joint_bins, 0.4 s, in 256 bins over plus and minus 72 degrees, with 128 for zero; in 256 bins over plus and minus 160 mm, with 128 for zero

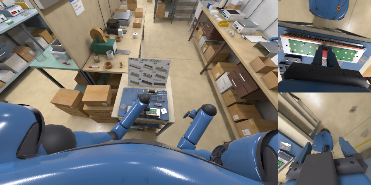R joints 33 -5 117 0 -113 0, 343 -386 99, 0 0 -100, -54 -84 0, 94. L joints -35 5 103 0 -108 34, 394 -3 80, 1 0 -100, 0 100 0, 19. Torso joints 833. Base. Camera 96 7 846, 54 5 -84, 9 -100 0

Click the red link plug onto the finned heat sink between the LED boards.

128 128 129 128 128 128 255 128 128 130 128 126 128 25 128 128 128 128
